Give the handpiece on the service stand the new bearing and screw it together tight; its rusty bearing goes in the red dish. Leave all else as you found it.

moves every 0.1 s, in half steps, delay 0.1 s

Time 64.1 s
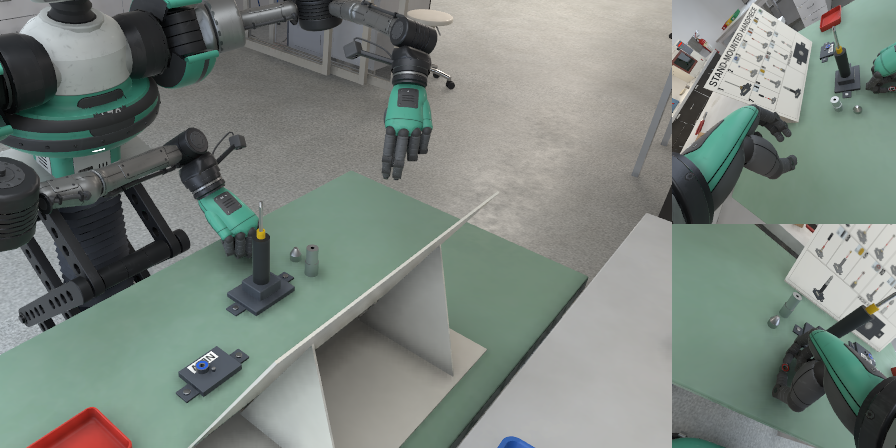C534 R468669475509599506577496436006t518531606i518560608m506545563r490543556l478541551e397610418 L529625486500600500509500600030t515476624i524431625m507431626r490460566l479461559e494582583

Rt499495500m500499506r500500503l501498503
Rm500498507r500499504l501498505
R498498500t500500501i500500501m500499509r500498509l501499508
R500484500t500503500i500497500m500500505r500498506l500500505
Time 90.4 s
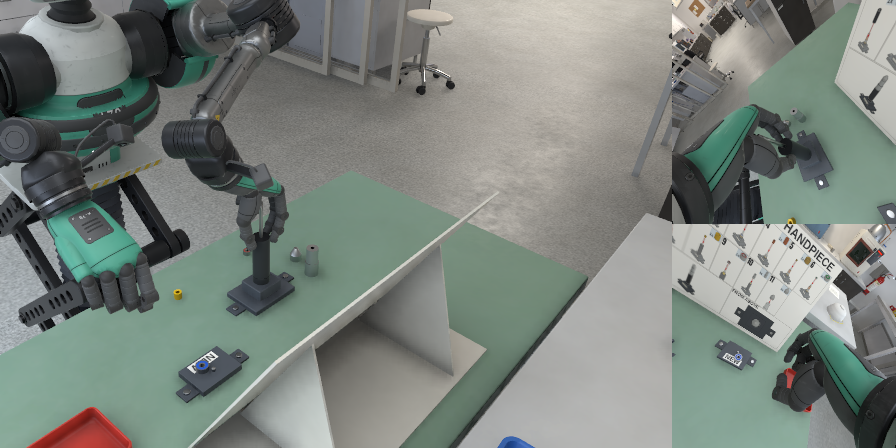C534 R442630396507600503576496435009t517530607i518565608m507543574r490540566l478539560e335595405 L477639448501600499447500415024t515474624i524436625m505435626r490457556l478458551e473574509

L496500500500574500500m500498499e509462525
L496498502500614500500t500501500
L499498504502620500500m500499500
L500500502502620500500i500499500m500499500r500501502l500501501
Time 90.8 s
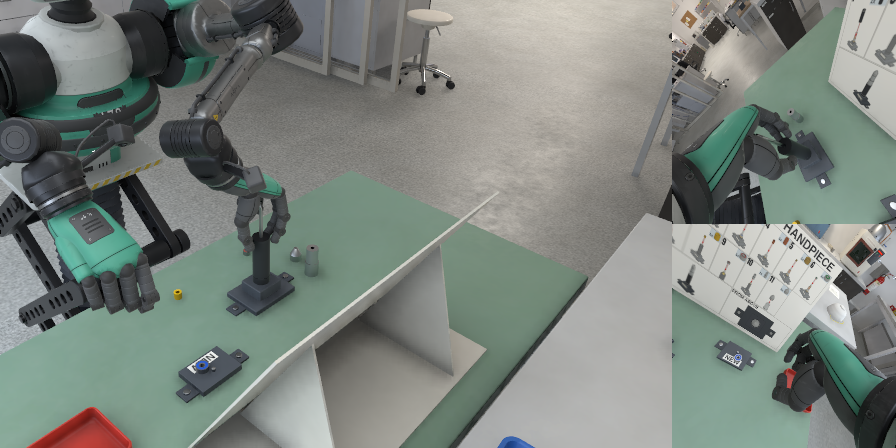C534 R442630396507600503576496435009t517530607i518565608m507543574r490540566l478539560e335594405 L477639448500600499424500435029t515476624i524433625m505433625r490457556l478458551e475571512

L500500500500620500500r500503503l500501502
L498500500500620500500t500499500i499499500r500502506l501502505e545482589
L498498502500620500500m501499500r500500504l501501503
L498498502498620500500r500500503l501502505e545508603
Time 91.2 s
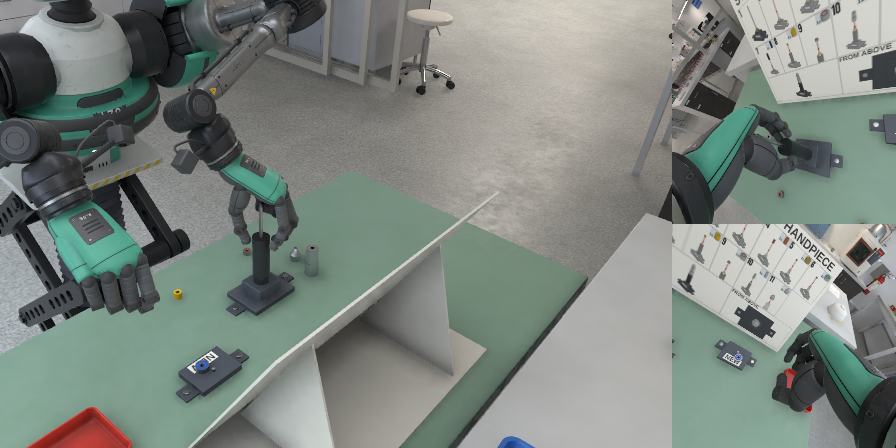C534 R442630396507600503576496435009t517530607i518565608m507543574r490540566l478539560e335594405 L477640448500600500404500529029t515476624i524432625m505432625r490459561l478460554e487566533

L498500502498618500500r500500502
L500500502498610500500r500500502e531526587
L502500500498600502500r500500502l500500502
L502498500498592502500r500500502
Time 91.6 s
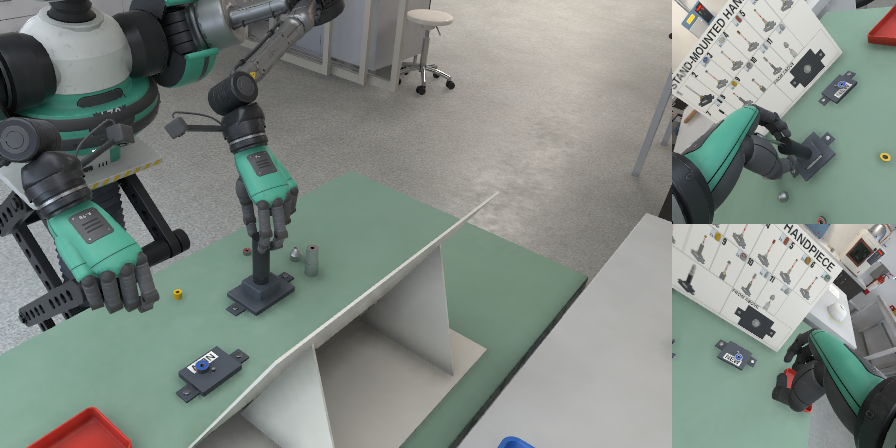C534 R442630396507600503576496435009t517530607i518565608m507543574r490540566l478539560e335595405 L476639449501600500450500587029t515476624i524432625m506431625r490459563l479461558e493570548

L502498500498584500500
L504500500498580500500r500501501
L502500498500582500500e517578494
L500500498500588500500r500500501e515604476
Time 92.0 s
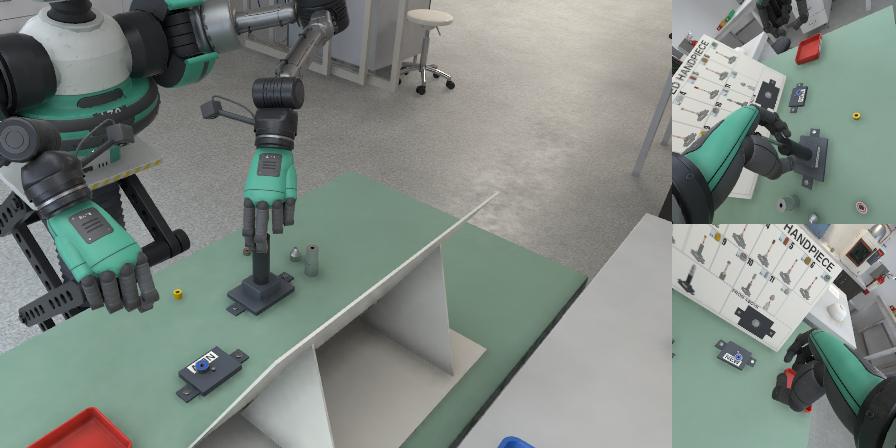C534 R442630396507600503576496435009t517530607i518565608m507543574r490540566l478539560e335595405 L477639449501600500520500598029t515475624i523432625m506431625r490460566l478461559e498583554

L502504500500594500500e505602457
L502502502500604500500
L500500502500614500500t500498500i500501500m500501500
L498500498500620500500t500496500i500503500m500504500
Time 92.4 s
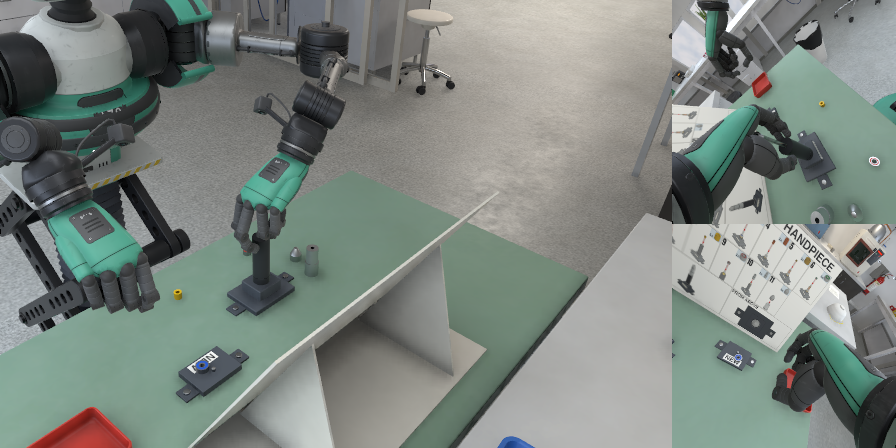C534 R442630396507600503576496435009t517530607i518565608m507543574r490540566l478539560e335594405 L477639449500600500580500560029t515475624i523432625m506431625r490460566l478461560e497599541

L498500498500622498500t500496500i500503500
L498500498500622498500t500496500i500504500m500504500e443484382
L498498500502606498500t500501500i500504500m500504500
L498498500501522496500t499499499i500499500m500499500
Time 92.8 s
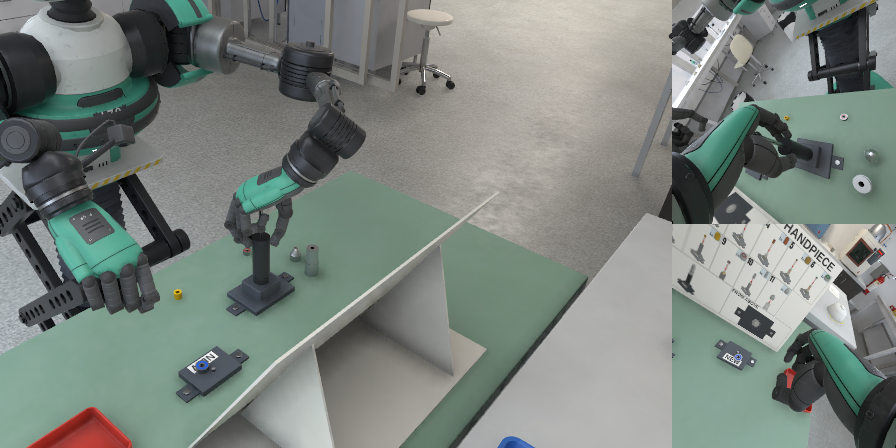C534 R442630396507600503576496435009t517530607i518565608m507543574r490540566l478539560e335594405 L477640449499600499599501486024t516473625i524435625m506434625r490460566l478461560e489599523

L500498500501434496500t499492498i500501499m500501499r500500499l501500499e536504560
L504498503502388498500t500484496i499503499m500504498r500500497l501500497
L502496504500378500500t502481495i499507498m500507498e551504615
L500496502500378500500t504484496i499508498r500500497l501500497
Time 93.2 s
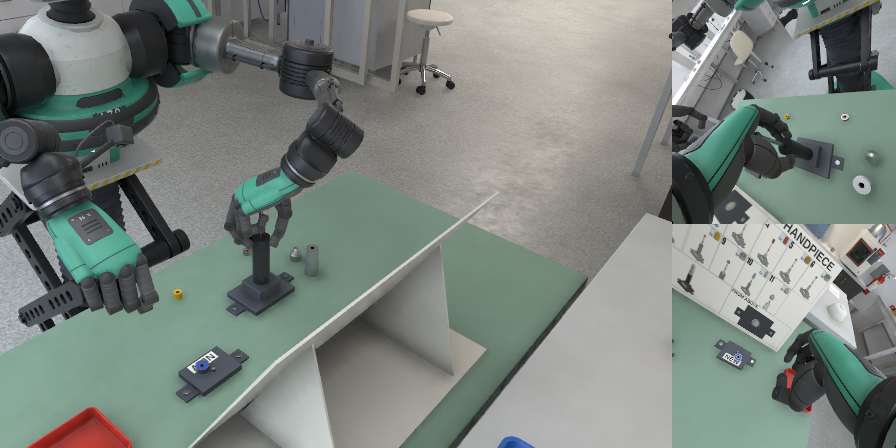C534 R442630396507600503576496435009t517530607i518565608m507543574r490540566l478539560e335595405 L477640449501600500598499522021t513471624i524435625m506435624r490460564l479461558e495599535

L498496500500380502500m499508497r500500497e527482605
L496496500498388502500l500500498
L496496502498398500500r500500497l500500498
L496498500498404500500m500506498l500500498
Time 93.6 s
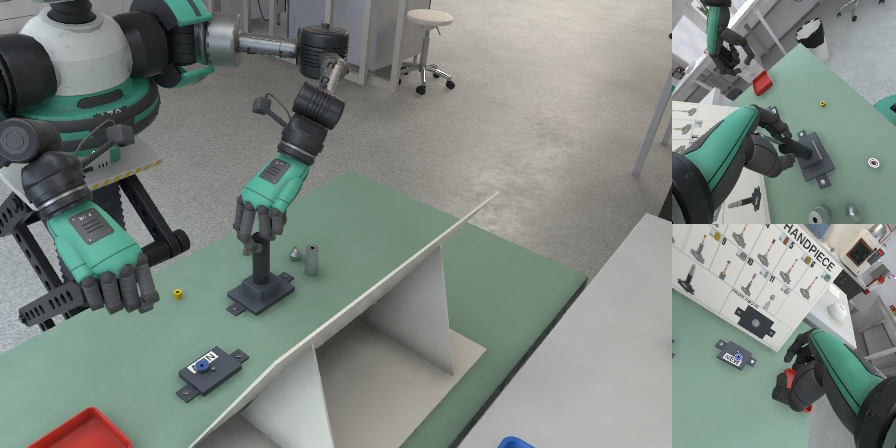C534 R442630396507600503576496435009t517530607i518565608m507543574r490540566l478539560e335595405 L477640449500600501548499588021t514471624i524435625m506436624r491460561l479461555e499594552

L496498500500406500500r499500497l500499498
L496498500500406500500
L496498500500402498500
L496498499502398498500r500499498l500499499
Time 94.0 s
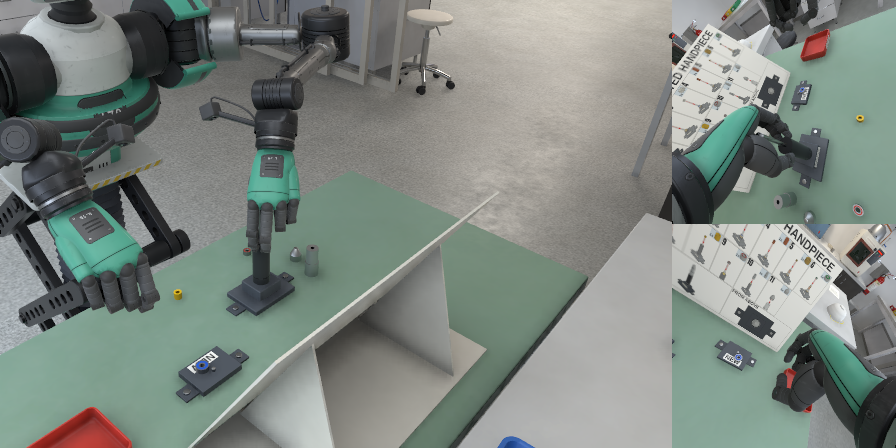C534 R442630396507600503576496435009t517530607i518565608m507543574r490540566l478539560e335595405 L477640449499600501489499599021t514471624i524435625m506436625r490460558l479460553e499589554

L496500499502390498500
L498500498502384498500e476476406
L498498498502380498500t504485496m500507497r500498499l500499499
L498498498502378498500e458490392
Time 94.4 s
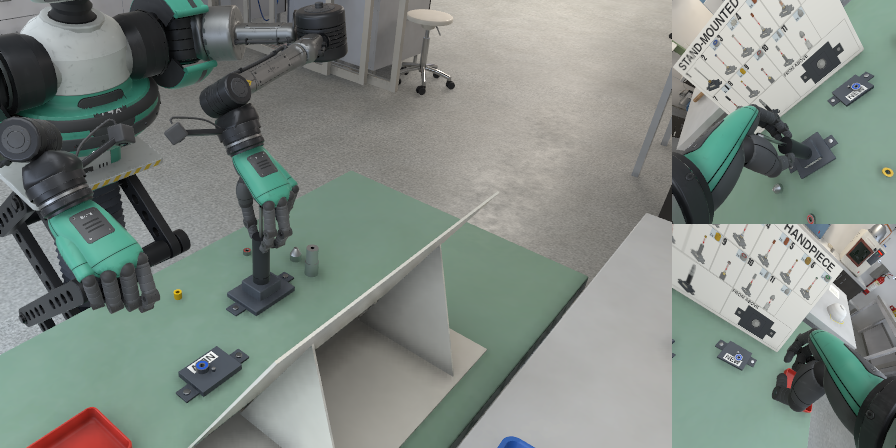C534 R442630396507600503576496435009t517530607i518565608m507543574r490540566l478539560e335595405 L477639449499600500421499562021t514471624i524435625m506436625r490459557l478459552e496585541

L498500498502378498500e445466396
L498500500502378498500e434446405
L500498500502378498500e429448416
Re500498500 L502498500502376498500t502486496m500506498e424458423
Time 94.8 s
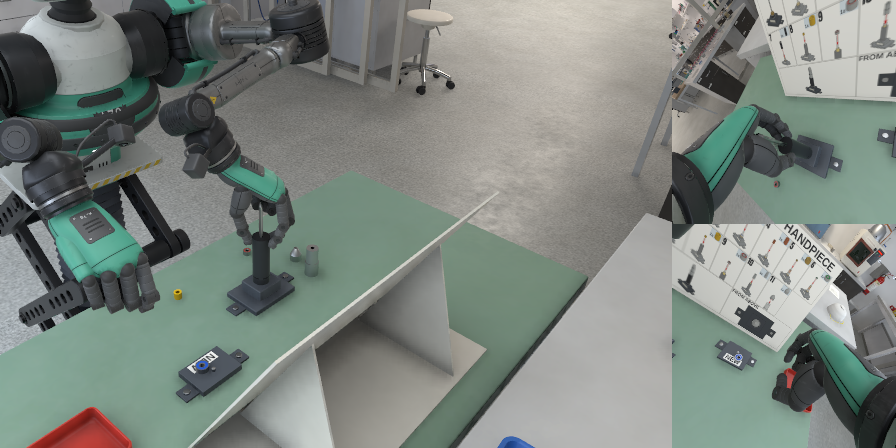C534 R442630396507600503576496435009t517530607i518565608m507543574r490540566l478539560e335594405 L477640449498600500403498478020t515471624i524435625m506436624r490457556l478458551e485579521

L502496498502378498500t501493498i499504499m500503499e440494435
L502496498500380498500t499500500i500499500m500499500e458520451
L502498500500410500500t500501500
L502496502500458500500t500501500i500499500m500499500e488506487
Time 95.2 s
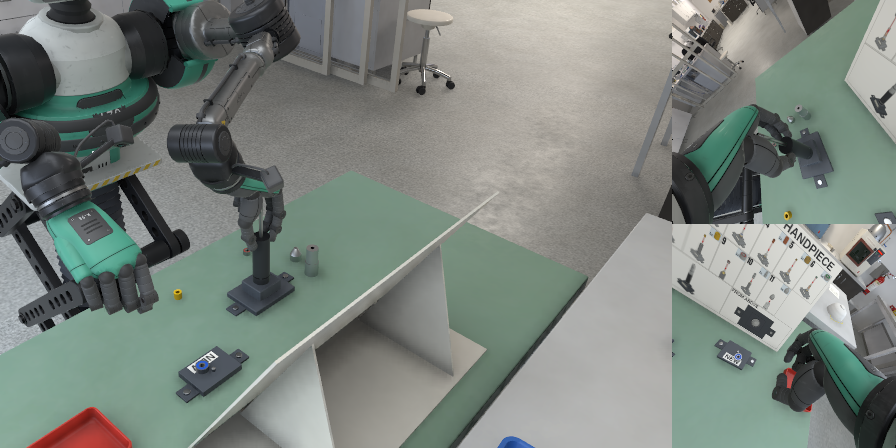C534 R442630396507600503576496435009t517530607i518565608m507543574r490540566l478539560e335594405 L476639448500600500457500410022t514472624i524434625m506435625r490457556l478458551e472577507

Lt501502500i500498500m500499500
hold
Li500499500m500499500
hold
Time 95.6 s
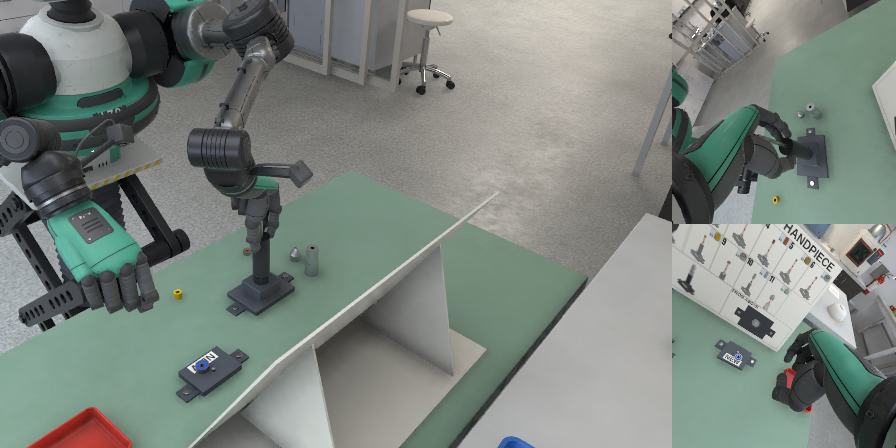C534 R442630396507600503576496435009t517530607i518565608m507543574r490540566l478539560e335594405 L477639449500600500474500403027t515475624i524432625m506433625r490457556l478458551e471577506

L502500500
L502500500
Lr500500501l500500501
Lt500501500m500499500r500500503l500502504
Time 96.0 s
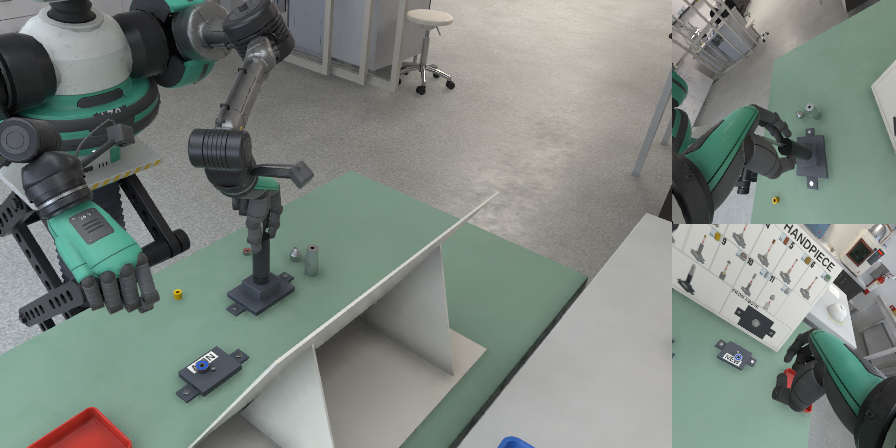C534 R442630396507600503576496435009t517530607i518565608m507543574r490540566l478539560e335594405 L477639448500600500474500403027t515475624i524432625m506433625r490457556l478458551e471578506

Li500499500r500501503l500501503
Lm500498500r500502507l501502505
L500500502500510500500l500500503
L500500502500554500500r500500504l500500503e516490518
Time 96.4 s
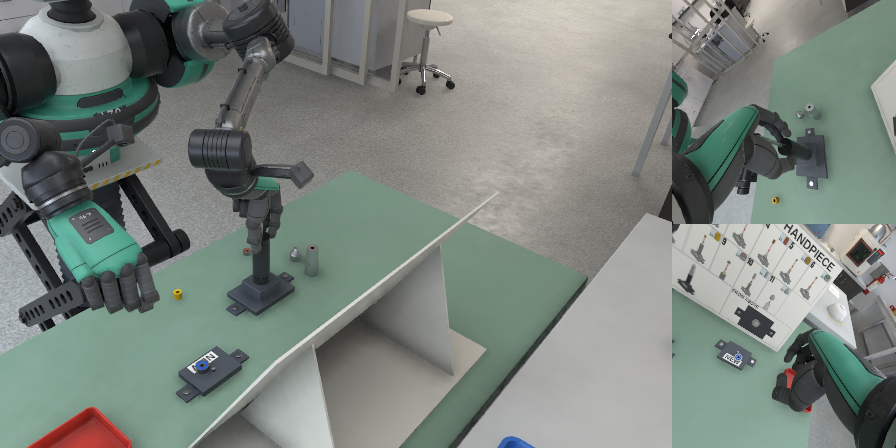C534 R442630396507600503576496435009t517530607i518565608m507543574r490540566l478539560e335594405 L477639448500600500473500404029t515475624i524431625m506431625r490459562l478460556e471578506

L500498500500598500500r500500502l500500502e520464534
L498498500500618498500r500500502
L498498502500620498500
L498502502500620500500l501500501
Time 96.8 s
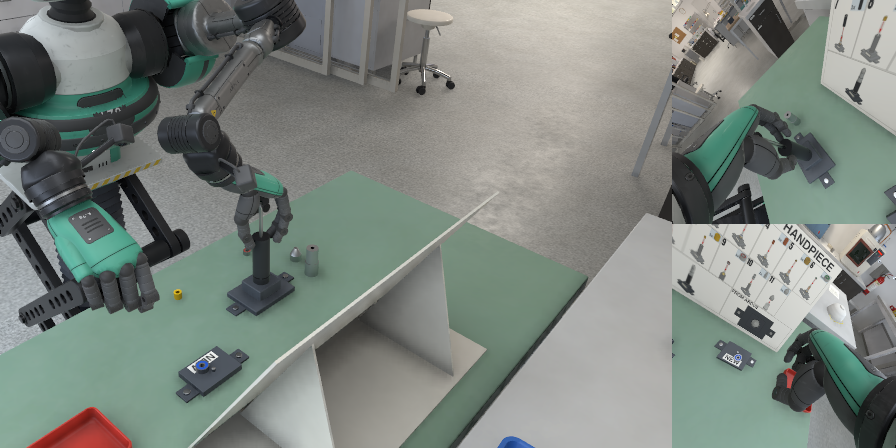C534 R442630396507600503576496435009t517530607i518565608m507543574r490540566l478539560e335594405 L477639448500600500412500453030t515475624i524431625m506431625r490459566l478460558e477570515

L500498500500620500500
L500498500500620500500l501501501e543482587
L498500502500620500500
L498500502500620500500e545510601
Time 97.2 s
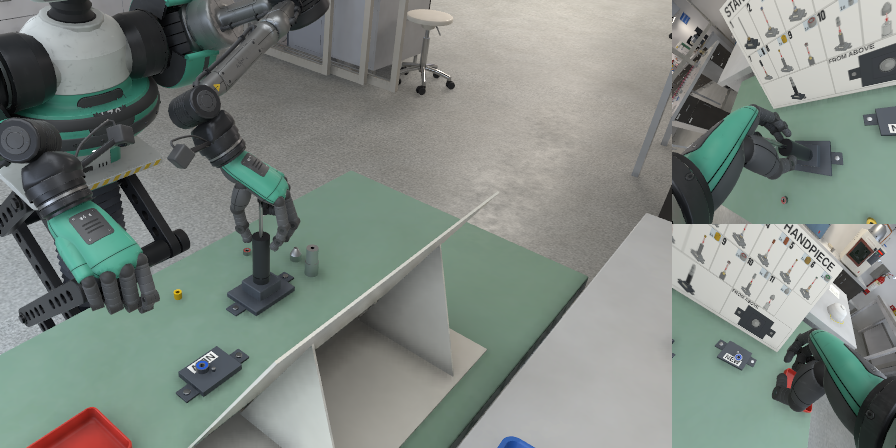C534 R442630396507600503576496435009t517530607i518565608m507543574r490540566l478539560e335594405 L477639448500600500404500529030t515476624i524431625m506431625r490459566l479461559e485566529

L500500502498618500500
L500500502498610500500e530528583
L502500502498600500500
L502500500498592500500
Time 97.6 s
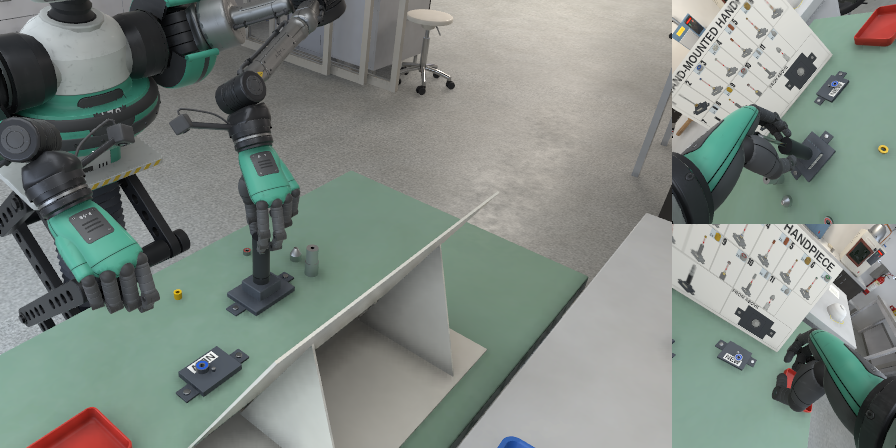C534 R442630396507600503576496435009t517530607i518565608m507543574r490540566l478539560e335594405 L477639449501600501458500591030t515476624i524431625m506431625r490459566l479461560e493570548

L502500500498586502500
L502500498498582502500
L502500498500584500500e517580492
L502500500500590500500e513600476
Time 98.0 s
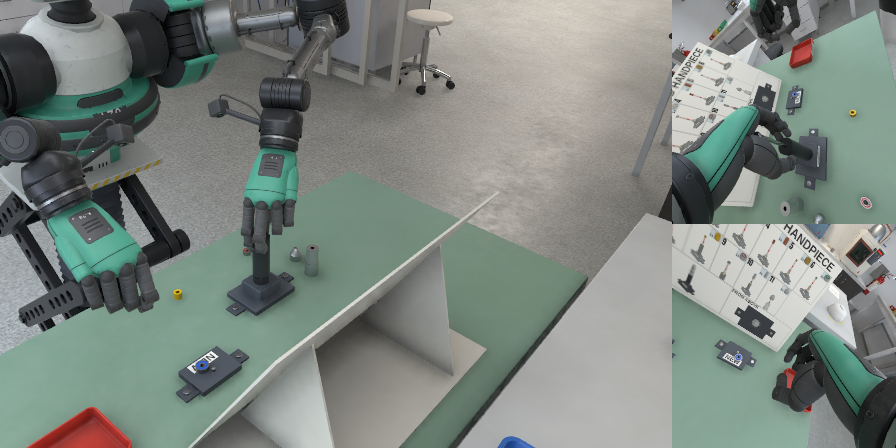C534 R442630396507600503576496435009t517530607i518565608m507543574r490540566l478539560e335594405 L477639448501600500521500598030t515476624i524431625m506431625r490459566l479461560e497579554

L502502502500596502500e505600455
L502500500500606500500
L500504500500616498500t500497500i500503500m500502500
L498498498500620498500t500495500i500504500m500504500
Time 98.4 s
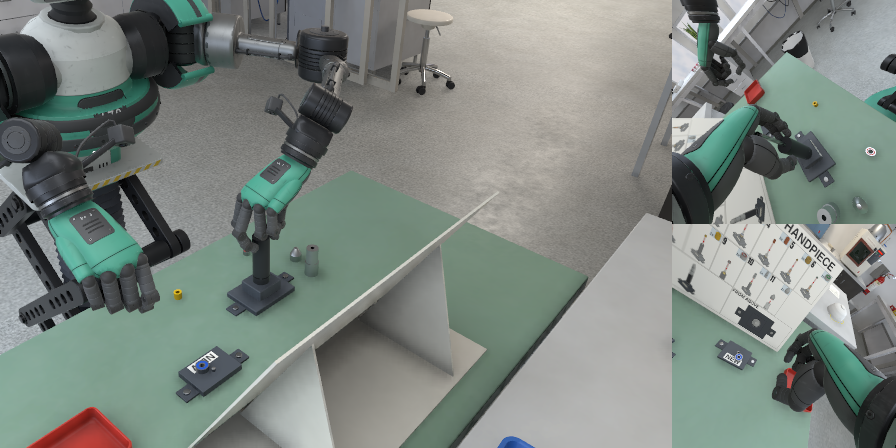C534 R442630396507600503576496435009t517530607i518565608m507543574r490540566l478539560e335594405 L477639449500600500587500548029t515475624i524431625m506431625r490459566l479461560e496599540

L498500498500622498500i500505500m500504501e453494383
L498500500500622498500t500496500i499500500m500504500
L500498500502598498500t500497499i499501499m500500499
L500498500504512498500t501490497i499505498m500503498r500500498l500499498e490492483
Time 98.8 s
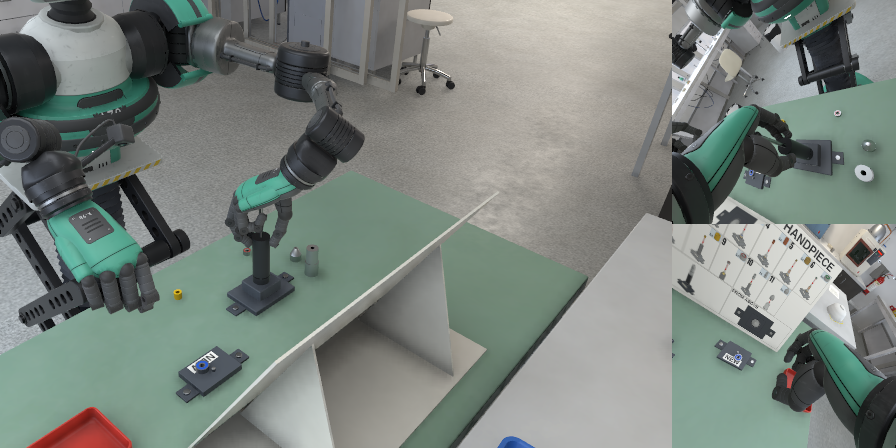C534 R442630396507600503576496435009t517530607i518565608m507543574r490540566l478539560e335594405 L477639449499600499597501474024t515473625i524434625m506435625r490459566l479461560e489598522

L500498500502428498500t501484495i499508498m500505498r500500497l500500497
L502498504502388498500t500485496i499506499l501500497
L500496504500378500500t501485496i499507499m500505499r500500497l501500498e549502617
L500498502500376500500t503485496i499508498m500506498r500500497l501499498
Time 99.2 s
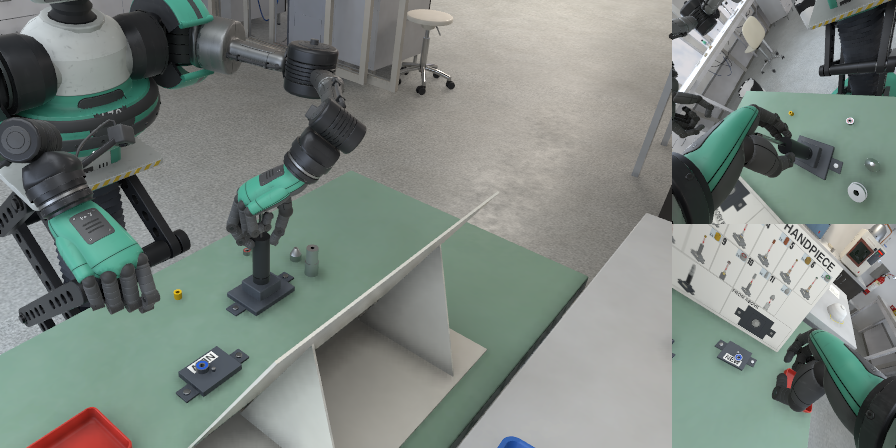C534 R442630396507600503576496435009t517530607i518565608m507543574r490540566l478539560e335594405 L477639449500600501594500535021t514470624i524434625m506434625r490460563l479461556e495599535

L498498500500380500500m500507497l500500498
L498498500498390500500r500500497l500500498e514470581
L498498500498400500500
L498498500498404500500r500499497l500499498
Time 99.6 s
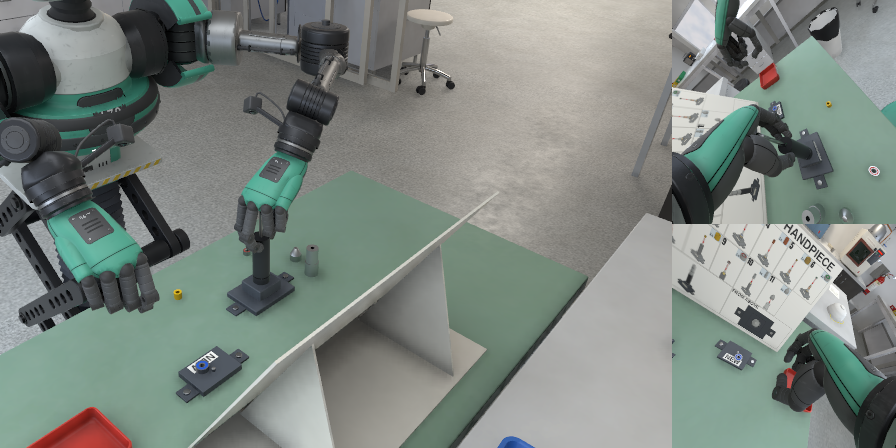C534 R442630396507600503576496435009t517530607i518565608m507543574r490540566l478539560e335594405 L477639449500600501547499588021t514470624i524435625m506435624r490460560l479460554e499596550

L498498500500406500500
L498498498500406500500
L498500498502404500500r499499498l500499499
L500498498502398498500
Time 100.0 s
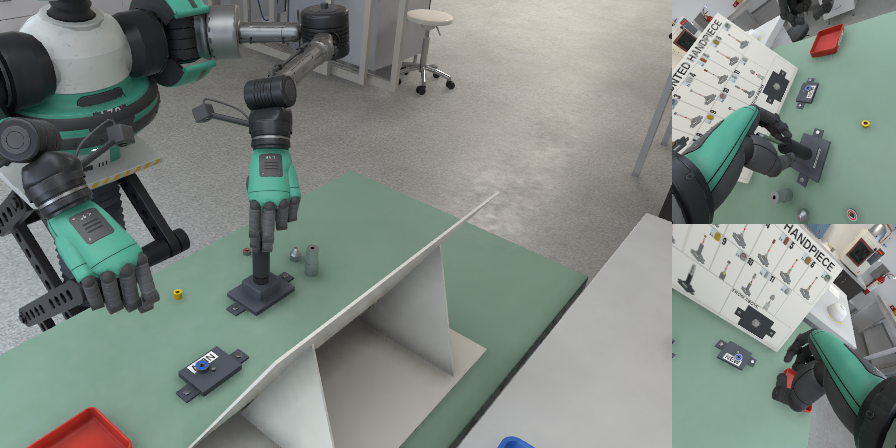C534 R442630396507600503576496435009t517530607i518565608m507543574r490540566l478539560e335594405 L477639449499600500478500598021t514470624i524435625m506435624r491459558l479459552e499589555

L500500498502390498500
L500500498502384498500
L502500498504380498500e466484391
L502500498504378498500
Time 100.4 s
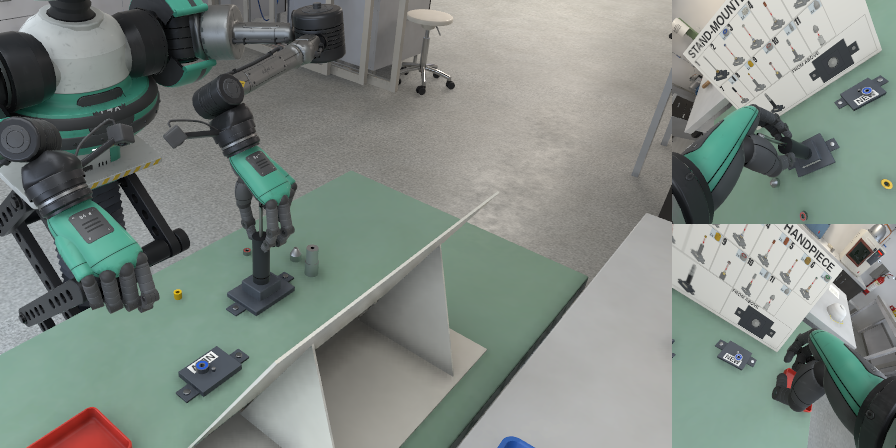C534 R442630396507600503576496435009t517530607i518565608m507543574r490540566l478539560e335594405 L477639449498600499414499551021t514471624i524435625m506435624r490458556l478459551e496586541

L500500500504378498500e447472396
L502500500504378498500e432440406
L502498500504376498500e425440415
L502498502502376498500t504486496i499506499m500505499r500499500l500499499e426458423
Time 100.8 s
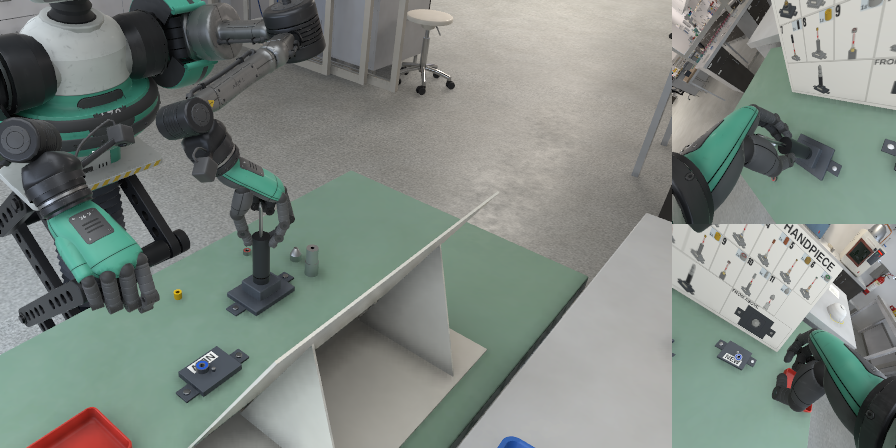C534 R442630396507600503576496435009t517530607i518565608m507543574r490540566l478539560e335594405 L477639448499600499406499465021t514471624i524435625m506436624r490458556l478459551e485579520

L504496500502378500500t502493498i499503499m500502499l500500499e442498435
L504496500500380500500t499500500i500499500m500499500r500501500l500500501e457520447
L504498501500414500500t499501500r500501500l500501501
L504496500502462500500t500501500i500498500m500498500e487506490
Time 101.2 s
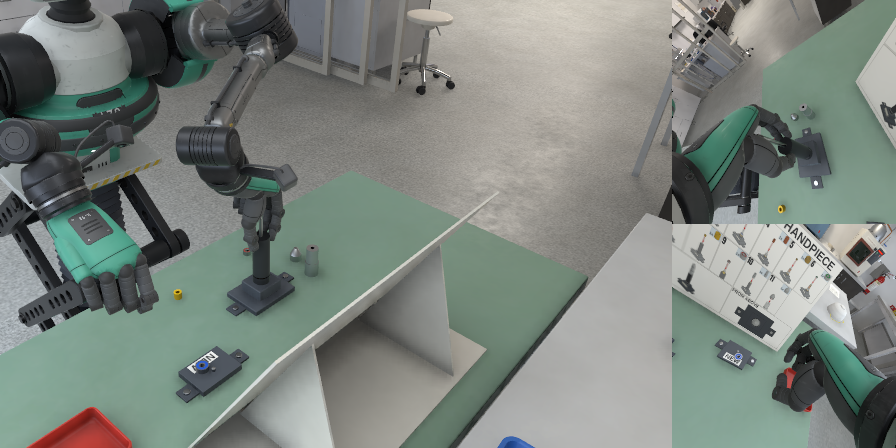C534 R442630396507600503576496435009t517530607i518565608m507543574r490540566l478539560e335594405 L477639448500600499466499406023t513473624i524434625m506435624r490458556l478458551e472577507

Lt501501500i500498500m500498500
hold
hold
Lm500501500
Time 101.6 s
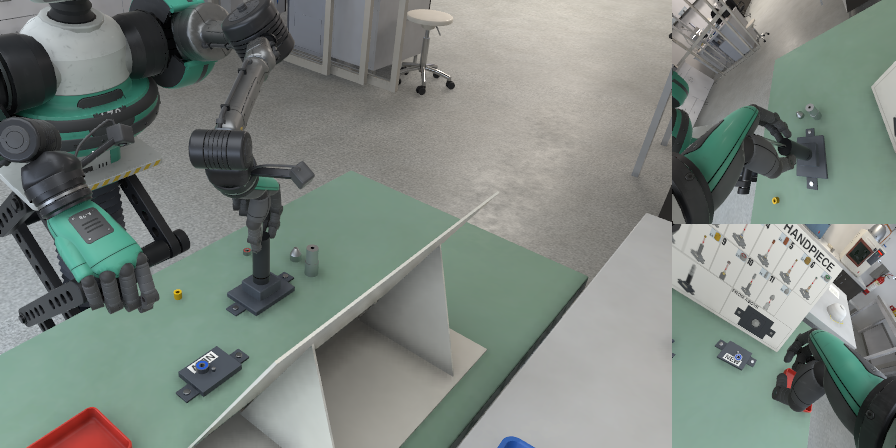C534 R442630396507600503576496435009t517530607i518565608m507543574r490540566l478539560e335594405 L477639448500600500474500403027t514474624i524432625m506432624r490459556l478459552e471578505

L500500502500514500500
L498500502500560500500e517486520
L498498500500600498500e521460538
L498498500500618498500
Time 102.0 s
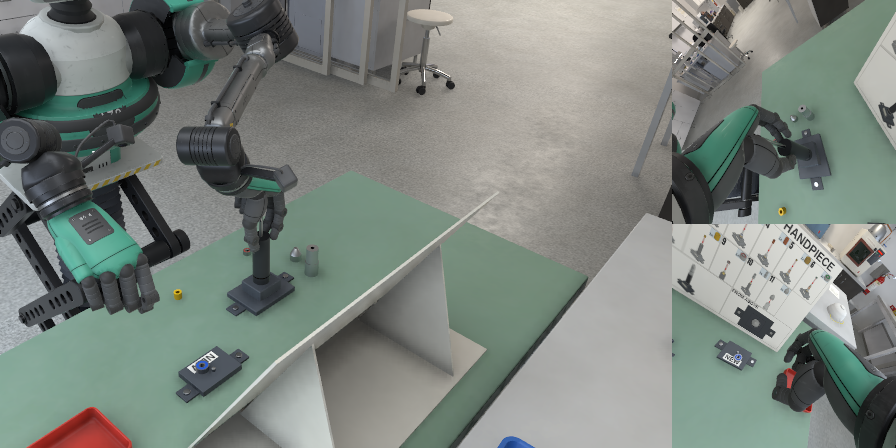C534 R442630395507600503576497435009t517530607i518565608m507543574r490540566l478539560e335594405 L477639448500600500439500421027t514475625i524432625m506433624r490459556l478459552e474574509

L500498502500620500500
L500500502500620500500
L500498502500620500500
L498500502500620500500e546484591
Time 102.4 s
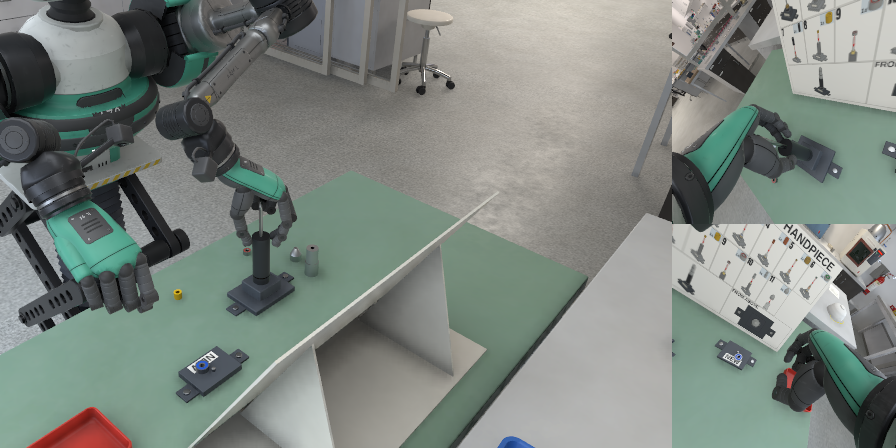C534 R442630396507600503576496435009t517530607i518565608m507543574r490540566l478539560e335594405 L477639448500600500401500487027t515475625i524432625m506433624r490459556l478459552e480568520

L498500502500620500500
L500498502500622500500t500499499e543510600
L500498502498618500500
L500500502498608500500t500501500m500499500r500501502l501500502e531528585
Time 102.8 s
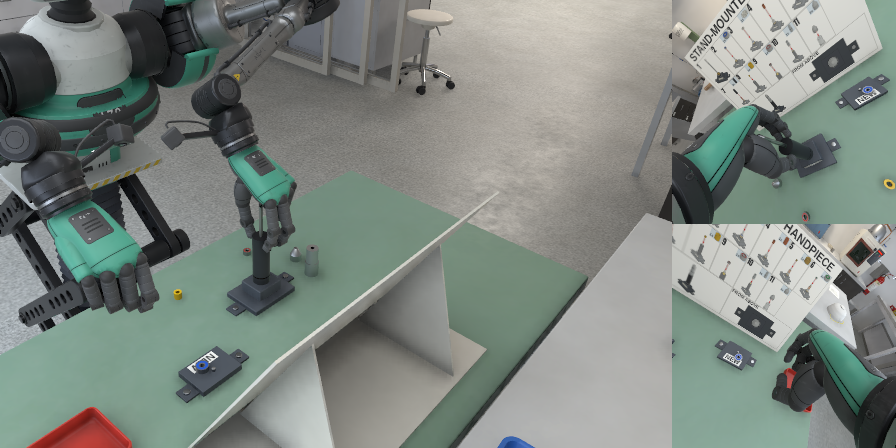C534 R442630396507600503576496435009t517530607i518565608m507543574r490540566l478539560e335594405 L477639449501600501436500577026t515474624i524432625m506433624r490459556l478459552e492568545

L502502500498600502500
L502500498498592502500
L504498498498584502500r500500501l500501501
L502498500498582500500i500499500m500499501r500500502l500500502
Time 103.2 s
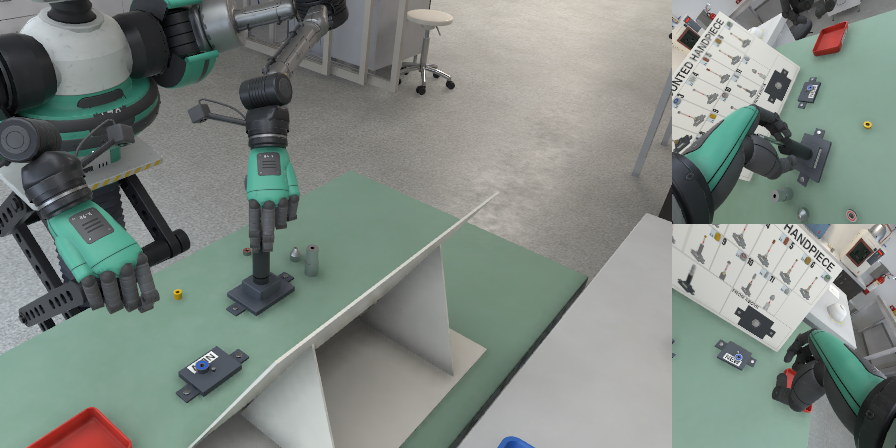C534 R442630396507600503576496435009t517530607i518565608m507543574r490540566l478539560e335594405 L477639449501600501492500600028t514475624i524432625m506432624r490460559l478459554e495574553

L502500500498586500500l500500502e517582492
L500502500500590500500r500499504l500500502e513602474
L502504500500596500500r500500504e502600453
L502500500500606500500r500499503l500500502
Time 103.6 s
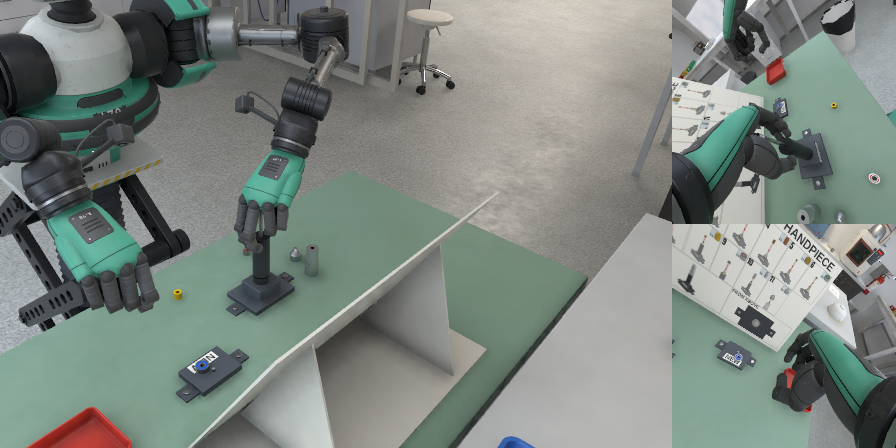C534 R442630396507600503576496435009t517530607i518565608m507543574r490540566l478539560e335594405 L477639449501600500554499584029t514475624i524431625m506431625r490459562l478460556e499590552

L500502500500616500500t501496500i500503500m500503500r500501503l501501504
L498498498500620498500t501495500i500504500m500505500
L498500498500622498500t500495500i500504500l501501502e453492383
L500500500500622498500t500499500i500499500m500499500
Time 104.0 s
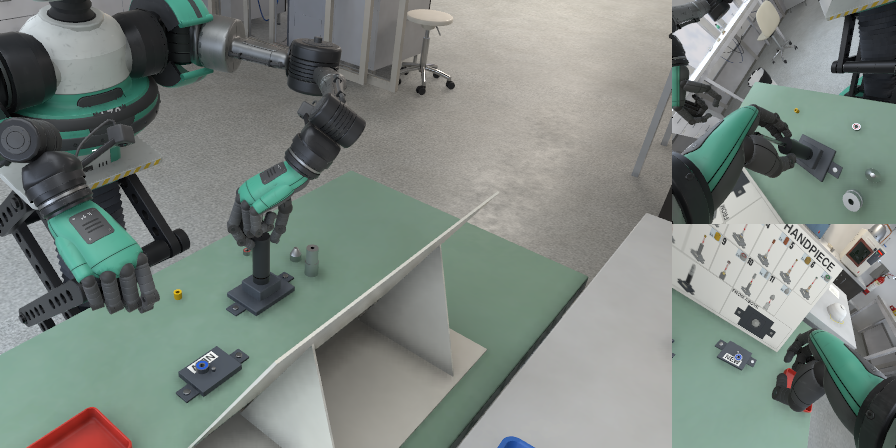C534 R442630396507600503576496435009t517530607i518565608m507543574r490540566l478539560e335594405 L477639449500600500599500515024t515472624i524434625m506434625r490460566l479461560e494600533

L500498500502592498500t500495499i499501500m500502499l500500499
L500498500502504498500t501488497i499505499m500505498r500500498l500500497
L500498502501422496500t501483495i499508498m500508497r500500497l501500497e543504573
L502498504502384498500r500500497
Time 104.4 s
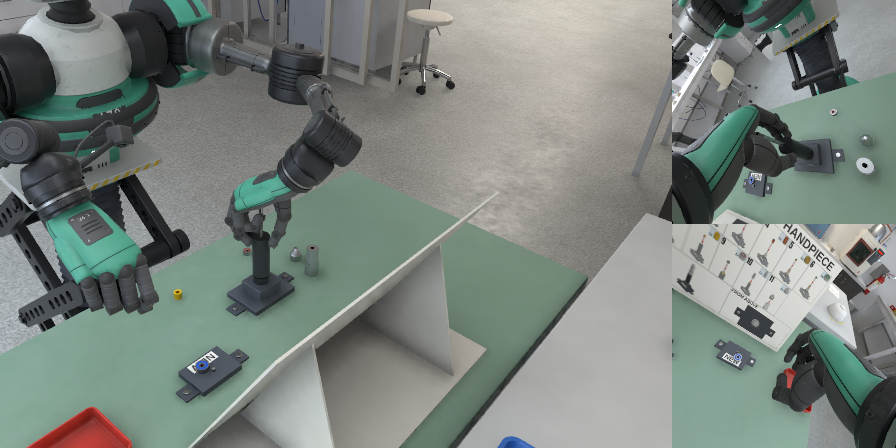C534 R442630395507600503576496435009t517530607i518565608m507543574r490540566l478539560e335594405 L477639448500600500600500493021t515471624i524435625m506435625r490460564l479461557e490599524

L500496502500378500500t502483495i499508498m499508497r500500497l501499497e549500619
L500496502500378500500r500500497
L500496502500380500500r500500497l500500498
L500496500498390500500r500500497l500500498e514468583
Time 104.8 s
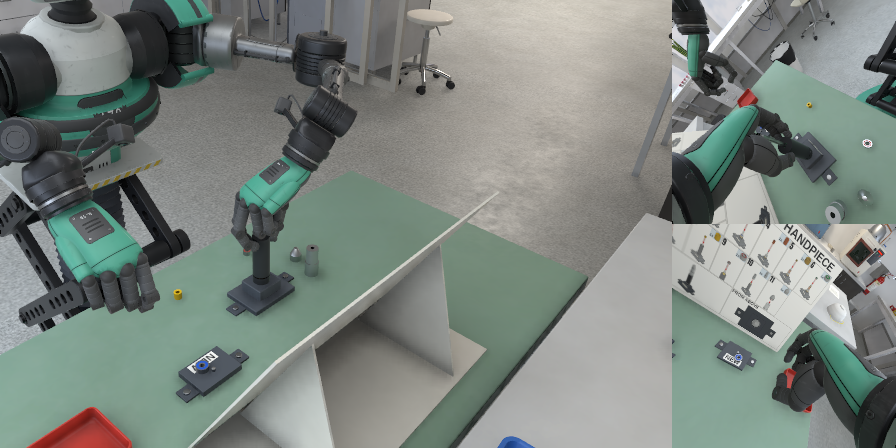C534 R442630396507600503576496435009t517530607i518565608m507543574r490540566l478539560e335594405 L477639449500600501576499565021t514470624i524435625m506435625r490460561l479460555e497598541

L498498500498398500500
L498498500498404500500t503484495r500499498l500499498
L498498500498406500500
L498498500500406500500
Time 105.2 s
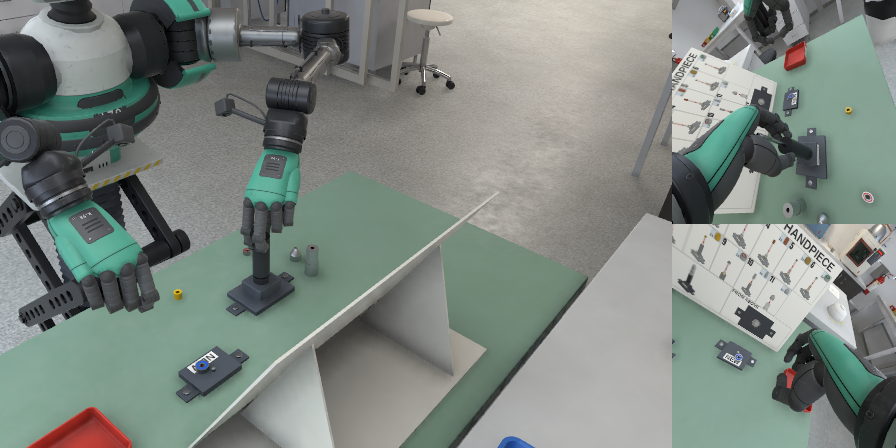C534 R442630396507600503576496435009t517530607i518565608m507543574r490540566l478539560e335594405 L477639449500600500503500600020t515470624i524435625m506436625r490460558l479459552e499590555

L498498498502402500500t503484495r500499499l500499499
L500498498502396500500
L500498498502390500500
L500500498502382500500r499499499
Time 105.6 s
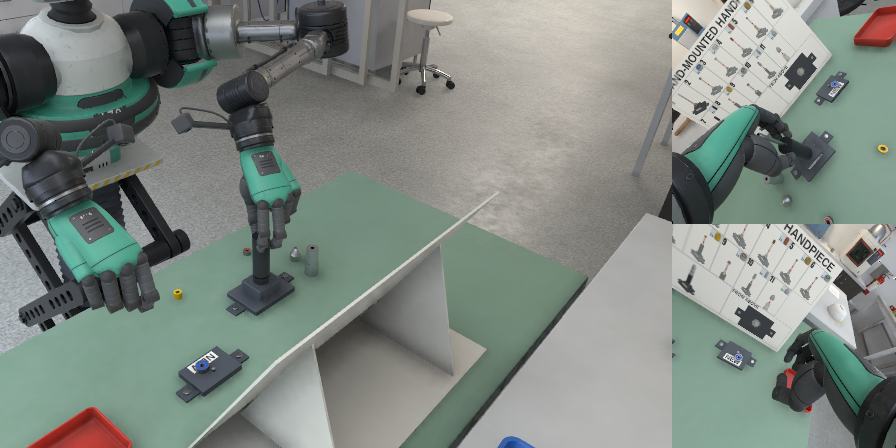C534 R442630396507600503576496435009t517530607i518565608m507543574r490540566l478539560e335594405 L477639449499600500442500581020t515471624i524435625m506436625r491459557l478458551e498586549

L500500498502378500500
L500500500502378498500e457484395
L500500500504378500500e441456397
L502498500504378500500e432444408
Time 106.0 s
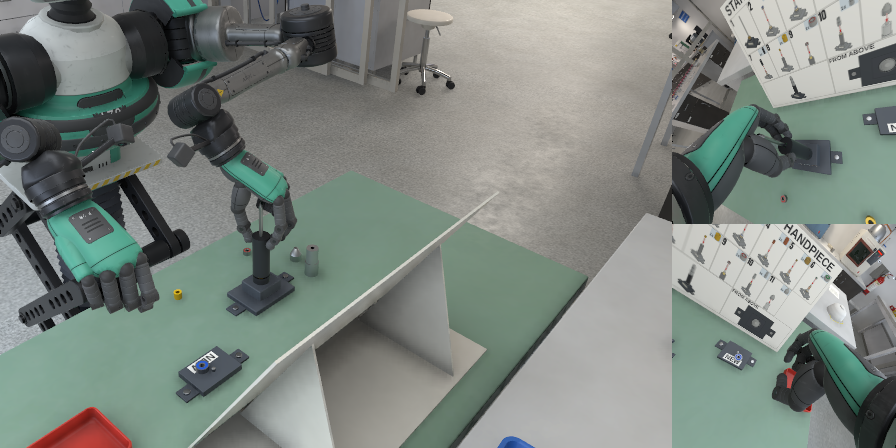C534 R442630396507600503576496435009t517530607i518565608m507543574r490540566l478539560e335594405 L477639449499600499400500507020t515471624i524435625m506436624r490458556l478458551e491584530

L502498500502376500500e427450416
Re500500500 L502498502502376500500t503485496i499506498m500505499r500499499e426462427
L502496500500376500500t501494498i499502499m500502499
L502496500500380502500t501500500i500499500m500499500r500501500e462526452
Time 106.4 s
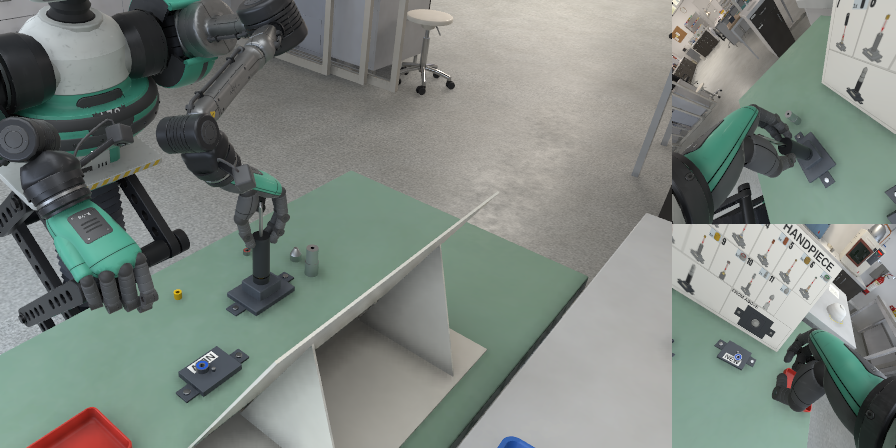C534 R442630396507600503576496435009t517530607i518565608m507543574r490540566l478539560e335594405 L477639448501600499441500419021t514472624i524436625m505436625r490458556l478458551e474575509

L502498502500418502500t501501500i500499500r500501500
L502498500500466502500t501501500i500498500m500499500
Lt501501500i500497500m500498500
L498498500t500501500
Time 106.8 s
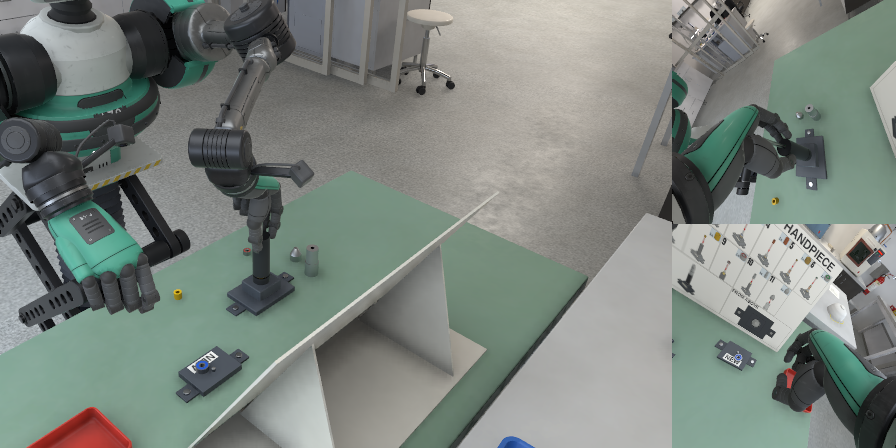C534 R442630396507600503576496435009t517530607i518565608m507543574r490540566l478539560e335594405 L477639448500600500474500403026t515474624i524433625m505434625r490459556l478458551e471578506

Lt500501500
hold
Lm500499500r500500503l500501501
L498500500i500499500r500501503l500501503e496494499
Lm501499500r500501507l500501503
